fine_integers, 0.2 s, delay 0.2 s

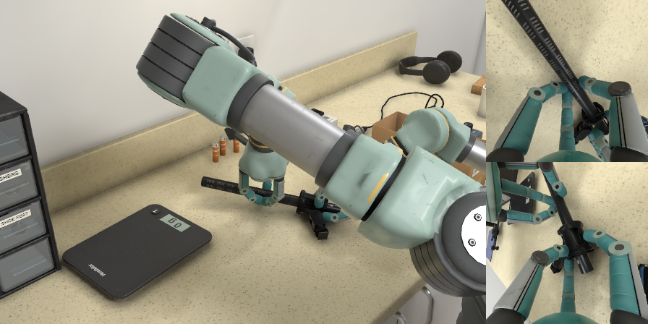R 471 304 945, -4 78 -63, 18 -61 -77, 28, tips 0 -1 145, 38 15 149, -19 16 148. L 498 415 938, 27 1 -96, 93 -28 26, 10, tips 0 28 145, 4 -3 145, -5 -3 145. Camera -389 438 1514, 87 1 -49, 2 -100 0
47062,30350,94538,-22394,-2271,-494,2847,0,-72,14510,3823,1491,14884,-1921,1591,14846,49759,41490,93801,23716,17830,3386,1035,0,2825,14524,439,-293,14533,-535,-274,14528

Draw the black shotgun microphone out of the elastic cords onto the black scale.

47085,30283,94315,-22431,-2221,-463,1218,0,1075,13710,1605,864,14359,-1339,1246,14662,51414,48001,94287,23376,17587,3760,2383,0,263,13345,-2508,1446,11745,2441,1395,11758
